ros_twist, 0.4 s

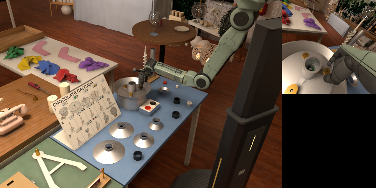R 612 251 123, 6 16 -99, 92 -40 0, 22, tips 15 25 149, 20 80 150, 8 52 89, -13 48 80. Base. Camera -770 996 1113, 73 -40 -56, -46 -89 3

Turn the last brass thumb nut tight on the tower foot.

twist: {linear: {x: -0.041, y: 0.052, z: 0.000}, angular: {x: 0.00, y: 0.00, z: 0.00}}
gripper: {position: 0.013}
thumb: {thumb_x: 0.006, thumb_y: 0.007, thumb_z: -0.003}
index: {index_x: 0.000, index_y: 0.000, index_z: 0.000}
middle: {middle_x: 0.000, middle_y: 0.000, middle_z: 0.000}
ring: {ring_x: 0.000, ring_y: 0.000, ring_z: 0.000}
cmd_vel: {linear: {x: 0.000, y: 0.000}, angular: {z: 0.000}}
